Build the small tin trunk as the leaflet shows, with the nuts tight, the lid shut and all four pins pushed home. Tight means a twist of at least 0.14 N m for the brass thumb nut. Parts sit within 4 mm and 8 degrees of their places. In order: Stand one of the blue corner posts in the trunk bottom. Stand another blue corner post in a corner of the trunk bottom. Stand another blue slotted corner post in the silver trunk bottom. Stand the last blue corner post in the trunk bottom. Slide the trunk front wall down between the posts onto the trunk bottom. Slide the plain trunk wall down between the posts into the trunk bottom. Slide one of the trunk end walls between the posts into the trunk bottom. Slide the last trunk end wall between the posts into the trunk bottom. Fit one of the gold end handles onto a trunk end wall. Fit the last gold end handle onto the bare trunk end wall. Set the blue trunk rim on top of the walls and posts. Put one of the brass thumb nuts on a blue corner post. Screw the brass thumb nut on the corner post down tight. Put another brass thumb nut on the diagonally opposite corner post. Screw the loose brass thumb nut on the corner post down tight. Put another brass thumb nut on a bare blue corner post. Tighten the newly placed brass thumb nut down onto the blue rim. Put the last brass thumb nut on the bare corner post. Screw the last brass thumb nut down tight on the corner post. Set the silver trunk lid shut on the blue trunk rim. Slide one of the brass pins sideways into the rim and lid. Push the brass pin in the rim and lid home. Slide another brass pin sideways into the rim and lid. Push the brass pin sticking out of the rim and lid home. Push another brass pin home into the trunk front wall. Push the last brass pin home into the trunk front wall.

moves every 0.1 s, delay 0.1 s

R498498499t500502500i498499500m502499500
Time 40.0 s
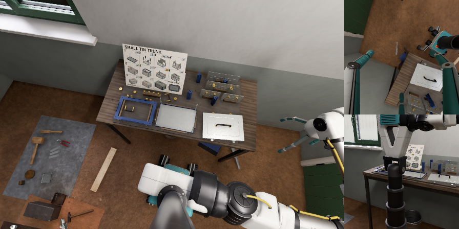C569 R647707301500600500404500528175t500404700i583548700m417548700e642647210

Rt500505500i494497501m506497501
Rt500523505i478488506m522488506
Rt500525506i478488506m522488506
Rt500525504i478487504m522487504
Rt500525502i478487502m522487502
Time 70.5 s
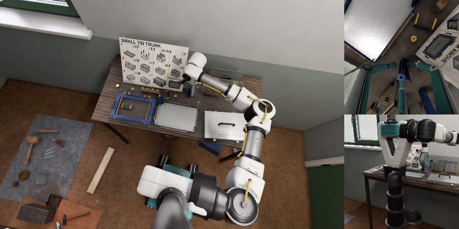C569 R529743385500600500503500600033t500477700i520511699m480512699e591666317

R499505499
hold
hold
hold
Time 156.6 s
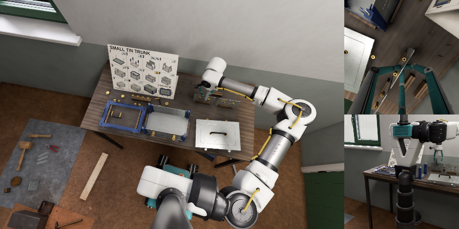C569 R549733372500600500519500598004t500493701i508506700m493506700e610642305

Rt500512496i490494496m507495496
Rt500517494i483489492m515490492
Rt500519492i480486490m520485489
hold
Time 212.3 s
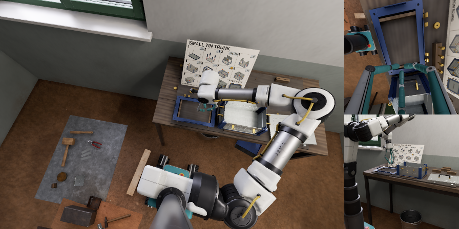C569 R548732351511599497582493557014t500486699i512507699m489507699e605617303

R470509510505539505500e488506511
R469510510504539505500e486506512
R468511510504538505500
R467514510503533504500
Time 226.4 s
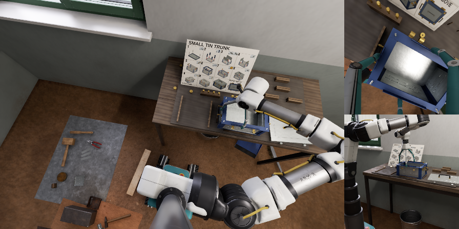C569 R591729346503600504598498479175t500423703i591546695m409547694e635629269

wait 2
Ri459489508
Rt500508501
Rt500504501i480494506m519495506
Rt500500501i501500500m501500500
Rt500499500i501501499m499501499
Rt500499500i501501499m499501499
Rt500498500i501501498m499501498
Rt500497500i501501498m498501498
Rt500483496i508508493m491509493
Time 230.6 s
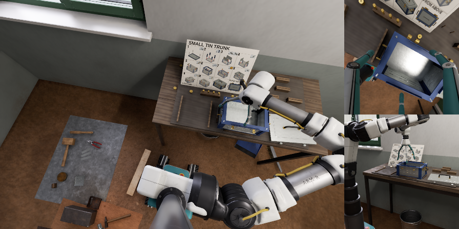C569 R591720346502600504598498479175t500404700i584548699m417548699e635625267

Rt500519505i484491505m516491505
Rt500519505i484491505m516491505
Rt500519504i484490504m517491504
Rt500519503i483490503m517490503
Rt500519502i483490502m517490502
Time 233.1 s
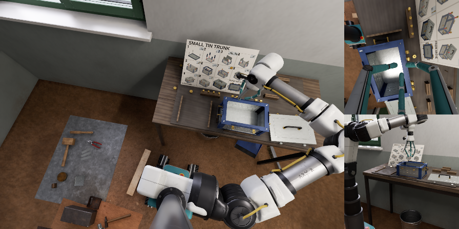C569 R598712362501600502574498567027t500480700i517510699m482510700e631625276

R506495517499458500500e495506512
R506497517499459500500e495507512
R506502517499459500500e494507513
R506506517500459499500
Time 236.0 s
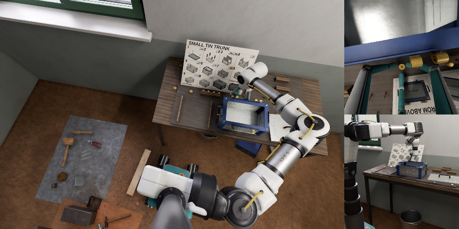C569 R605752379500600500436500577029t500479700i518510699m482510700e623648293

hold
hold
hold
Rt500504500i498499500m503499500
Rt500506500i496498500m505498500
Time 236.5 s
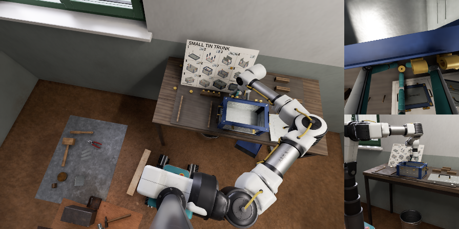C569 R605755379500600500436500577029t500479700i518510699m482510700e622650294

Rt500506500i496498500m505498500
Rt500506500i496498500m505497500
Rt500506500i496498500m505497500
Rt500501500i499500500m501499500
Rt500505498i493496498m507495497
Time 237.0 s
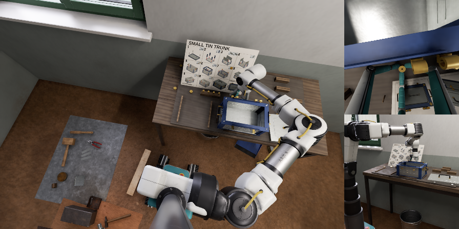C569 R605755379500600500436500577017t500487700i514508700m487508700e622650294

Rt500511495i487492494m514491493
Rt500515494i482489492m519489492
Ri483490493
Ri483491493
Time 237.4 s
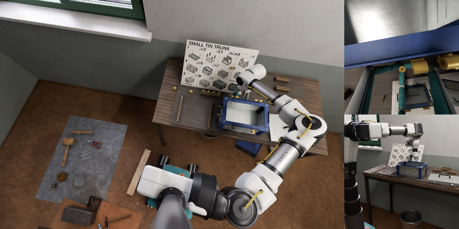C569 R605755379500600500436500577015t500488699i513507699m488508699e622650294

Rm517489492
hold
hold
R498488499
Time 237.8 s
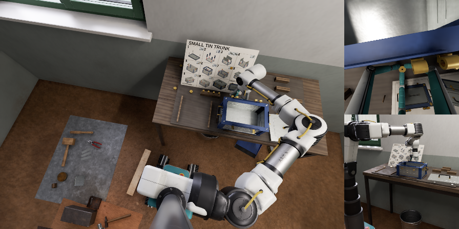C569 R605755379500600500436500577014t500489699i513507699m488508699e622650294

R498476499500499500500
R498460499500495500500
R498450499500489500500
R497440499500483500500e503475493
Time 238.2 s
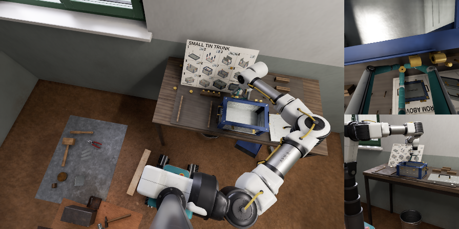C569 R605749379500600500435500576014t500489699i513507699m488508699e623647293

R497435498500478500500t500512496i483492493m517488493e502471493
R494432497500473500500e501471493
R492432496500469500500e500472493
R489439494499466500500
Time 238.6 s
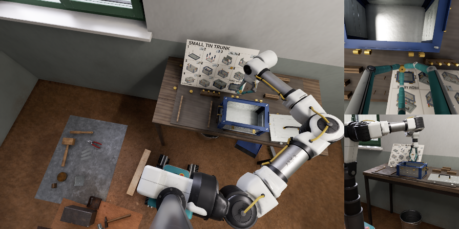C569 R604727379500600500419499558014t500488699i512508699m487507699e625637290

R488446494499465500500
R487458493500465500500
R485467493500465500500m519490493
R484478491500464500500
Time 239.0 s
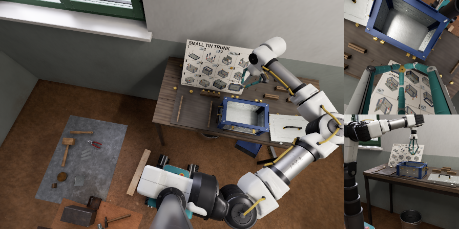C569 R601708377499600500402499520014t500488699i512508699m487507699e624630288

R482486491500463500500e500495498
R481494491500461500500
R480500490500460500500
R479505489500459500500
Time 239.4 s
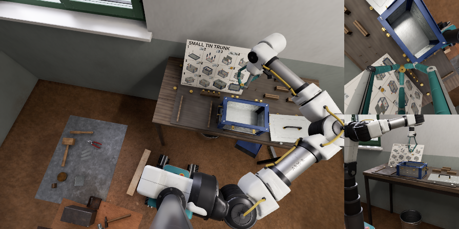C569 R595702374499600500403499476014t500489699i512508699m487508700e625628287

R479509489500459500500
R478511489500460500500e502507500
R477513488500461500500e502505499
R476515488500466500500e502506499
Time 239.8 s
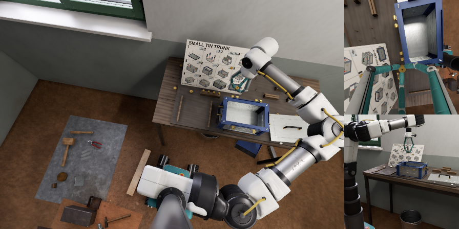C569 R589705371500600500426499433014t500489699i512508699m487508700e626630287

R478517489500471500500m519489492
R483518492500481500500
R489517495500489500500
R494511497
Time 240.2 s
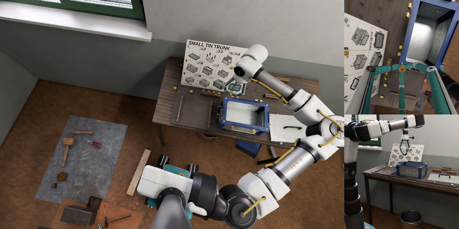C569 R582711367500600500455500411014t500489699i512508699m487508700e626632287

hold
hold
hold
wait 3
R500508500500500501500
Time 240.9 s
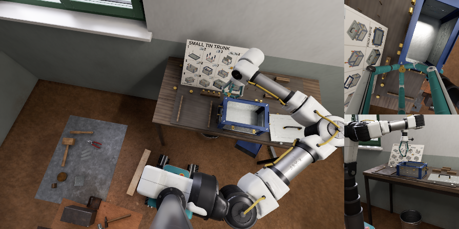C569 R581714367500600500458500409014t500489699i512508699m487508700e626634287

R501517501500500502500
R501522501500500503500
R500519501m520490492
R499511500
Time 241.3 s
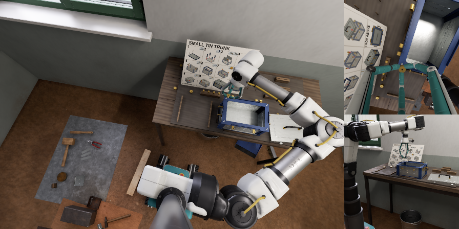C569 R581719367498600499459498409014t500489699i512508699m487508700e627637287

R499504499
hold
hold
hold
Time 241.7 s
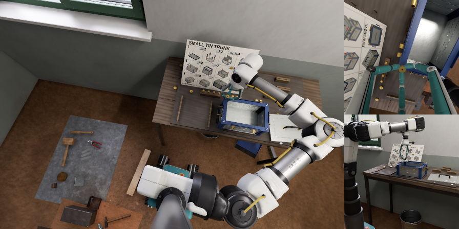C569 R581722367497600500459498409014t500489699i512508699m487508700e627638287

R498499499500498500500
R498500499500489500500
R498501499500478500500t499511496m520489491e499502502
R498502500500470500500
R497501500500467500500
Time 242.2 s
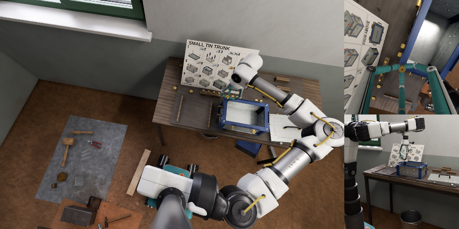C569 R581722367497600499469498405014t500489699i512508699m488508699e627639287

R497500499500466500500e499503502
R498499499500466499500
R499499500500466499500
R498500500500466500500e499501501
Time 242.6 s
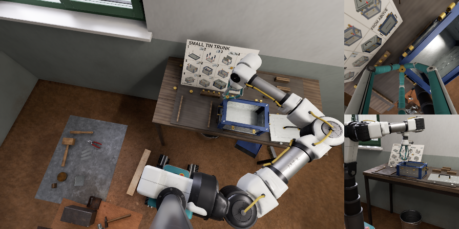C569 R581723367497600498509498400014t500488699i512507699m488508699e626640288

R498500500500466500500
R497500500500468500500
R497501499501478500500
R498503499
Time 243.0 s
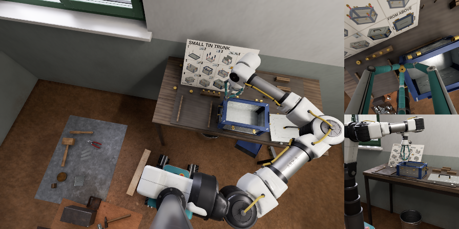C569 R580723367499600497548498412014t500488699i512507699m488508699e625639289

R499504499500497500500
R499504499t499511497i483493494
hold
R499501499
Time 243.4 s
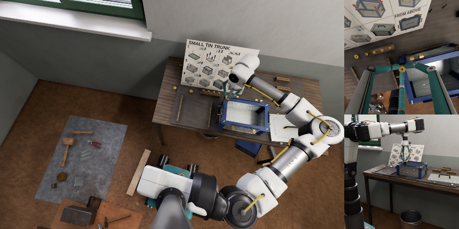C569 R580724367499600497556498417014t500488699i512507699m488508699e625640289

hold
hold
hold
R499499500500523500500
R500499499500547500500e502497497
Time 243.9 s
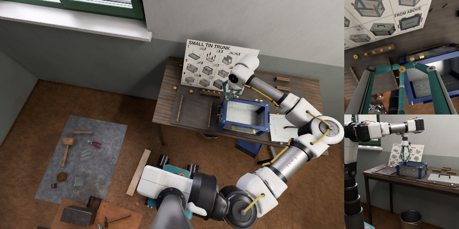C569 R580725367499600497556498417014t500488699i512508699m488508699e626640289

R500499499500565500500
R501498499500569500500
R501498498500569500500e503498496
R500498498500569500500
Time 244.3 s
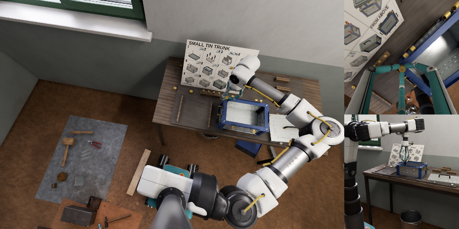C569 R581726367497600498496498400014t500488699i512507699m488508699e627641288

R500498498500570499500
R500498498500570499500e503498495
R499499498500570500500
R499498497500570500500t499511496m519487491e502495496
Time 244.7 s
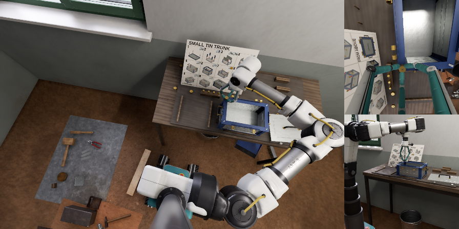C569 R581726367497600501423498436014t500489699i513508699m488508699e627640287

R498499497500570500500
R498499498500570500500e500495499
R498499498500570500500
R498498498500569500500e498496502
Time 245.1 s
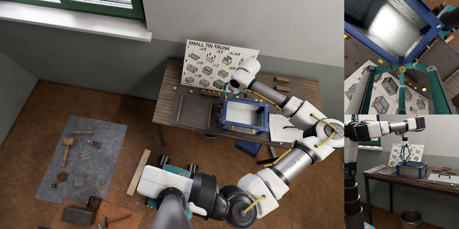C569 R581726367499600503401498515014t500489699i513508699m488508699e628638286

R497499498500569500500
R497499499500570500500e497496503
R497499499500570500500
R497498499500570500500e497496503
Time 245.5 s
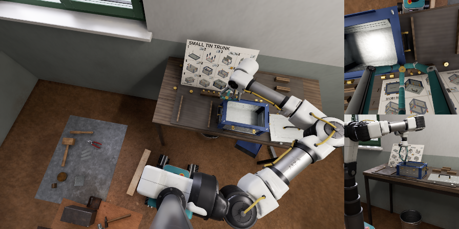C569 R581726366501600503444498583014t500488699i513508699m488508699e627637287

R497499500500570500500
R497499500500570500500e497496503
R497499500500570500500
R498499501500570500500e496495504
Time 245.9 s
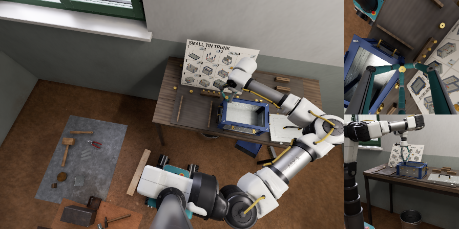C569 R580726366503600501525499597014t500488699i513507699m488508699e625635289

R498499501500570500500
R498499501500570500500t499511497i483494494
R499499501500569499500e497497503
R499499501500569499500
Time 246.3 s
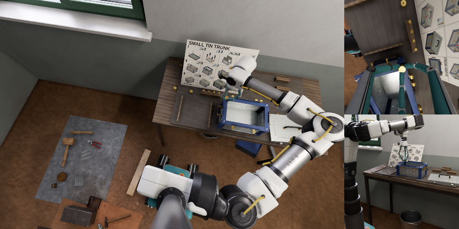C569 R580726367502600498589499546014t500488699i513507699m488508699e624634290

R500499501500570499500e498495501
R500499501500566500500
R500499500500547500500
hold
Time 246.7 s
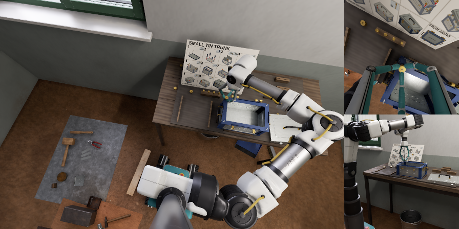C569 R580726367501600497594498466015t500488700i512508699m488507699e623632291

hold
hold
hold
hold
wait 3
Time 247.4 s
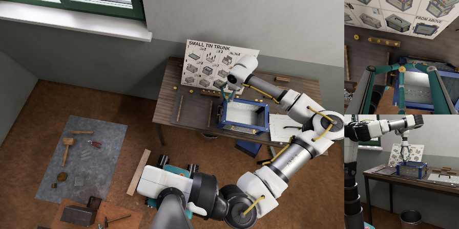C569 R580726367500600497585498447015t500488700i512508699m488507699e623632291

R499500499502499500500t499506498i492497497m510494496
R499499499503494500500t500501500i500500501m500500501
R500499498503476500500t500499500i501500500m499500500e505502494
R501500497502456500500t500498500i502501500m499501500
R501500498501440500500t500498499i502501499m499501499e503503497
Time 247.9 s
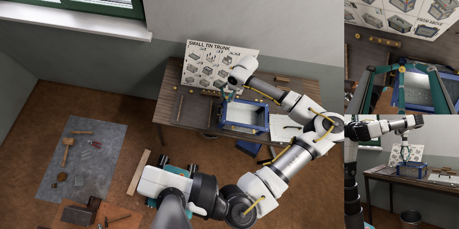C569 R580726367500600499589500455018t500487700i513508700m485508700e624632289

R500500498500434500500t500498500i503502500m499502500
R499498499500432500500t500498500m498502500
R498499499500431500500t500498500i501500500m499501500e502506499
R499498499500430500500
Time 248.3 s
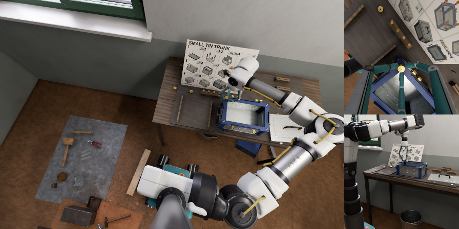C569 R581726367500600500596500527023t500483700i516510699m484510699e625634288

R498499499500430500500t500498500
R498499499500430500500e501504500
R498499500500431500500
R499498500500431500500
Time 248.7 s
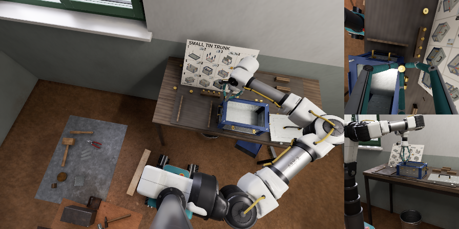C569 R581726367500600500544500590025t500480700i516509699m484510699e626636288

R499499499500431500500i501500501
R499499499500431500500e502504498
R499499499500430500500
R498498500501430500500m499500500
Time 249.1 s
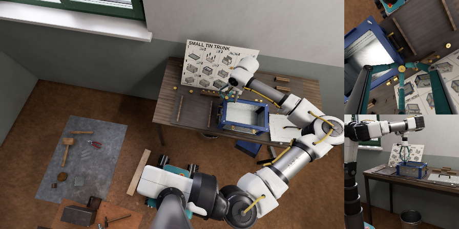C569 R581727367500600500463500593026t500480700i517509700m484510699e626638288

R498499500501430499500e500504501
R498499499500431499500
R498498499500431499500
R498498499500431500500e502504498
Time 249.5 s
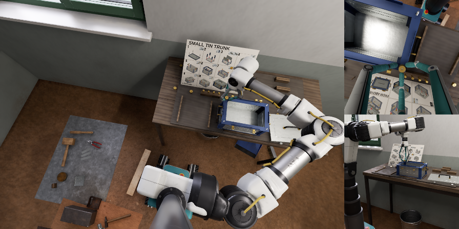C569 R581726367500600500406500535027t500480700i517509700m483510699e626638288

R499499499500430500500
R499499499500430500500
R499499499500430500500e501502499
R499499500500431500500
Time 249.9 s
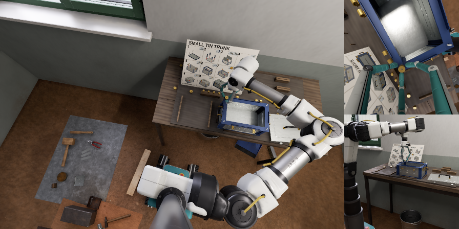C569 R581726367500600500411500454027t500480700i517509700m483510699e626640288

R499498500500431500500
R498499499500431500500e501503499
R499499499501431500500
R499499499501431500500
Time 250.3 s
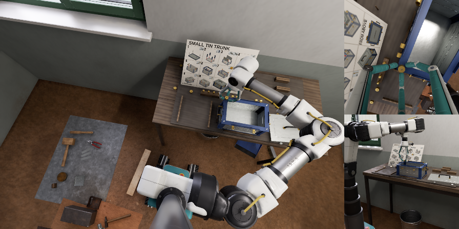C569 R581726367500600500474500403027t500480700i517509700m483510699e627640288

R499498499501434500500e502504498
R499499499500453500500
hold
R498499499
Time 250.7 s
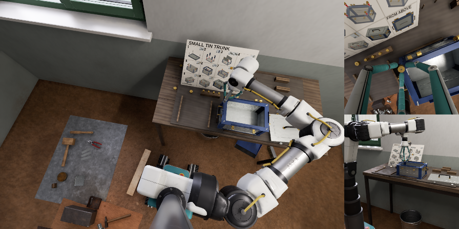C569 R581727367500600500549500413027t500480700i517509700m483510699e627641288

hold
hold
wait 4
R498498499500501499500t500506500i495497500m505497500
R498499499500506499500m509495500
